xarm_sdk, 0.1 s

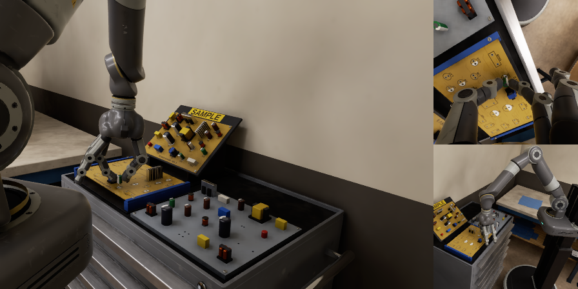R 576 131 56, -4 6 -100, -51 86 7, 8, tips 0 -17 175, 30 97 176, 0 14 178, -30 95 176. Base. Camera -177 -329 378, 93 25 -26, 27 -96 5
arm.set_servo_cartesian([575.7, 131.3, 55.6, 175.9, 0.0, -149.6])
arm.set_gripper_position(46)
arm.move_thumb(0.0, -17.3, 175.3)
arm.move_index(30.3, 96.6, 175.8)
arm.move_middle(0.0, 14.3, 177.6)
arm.move_ring(-30.3, 95.1, 176.3)
base.move(0.0, 0.0, 0.0)

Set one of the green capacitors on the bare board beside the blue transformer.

arm.set_servo_cartesian([575.8, 131.4, 51.5, 175.6, 0.1, -149.6])
arm.set_gripper_position(0)
arm.move_thumb(0.0, -10.1, 172.1)
arm.move_index(30.3, 96.3, 176.0)
arm.move_middle(0.0, 2.4, 172.6)
arm.move_ring(-30.3, 94.7, 176.5)
base.move(0.1, 0.0, 0.0)
